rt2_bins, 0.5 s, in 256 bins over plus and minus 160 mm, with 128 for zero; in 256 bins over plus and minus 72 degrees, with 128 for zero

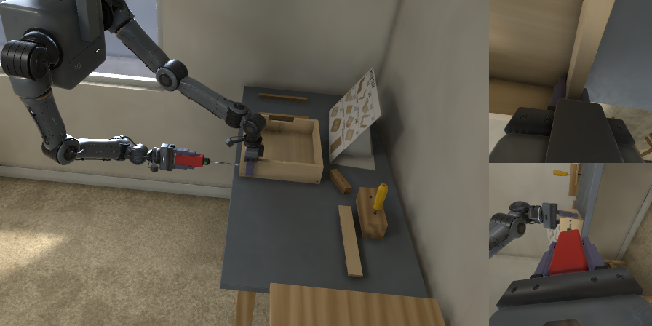R 426 92 49, 98 20 -1, 5 -28 -96, 46. L 648 129 32, -1 0 -100, 20 -98 0, 19. Base. Camera 901 -1323 1192, -15 78 -61, 97 25 8

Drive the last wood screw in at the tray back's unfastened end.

0 128 127 129 128 128 128 157 128 128 128 128 128 128 254 128 128 128
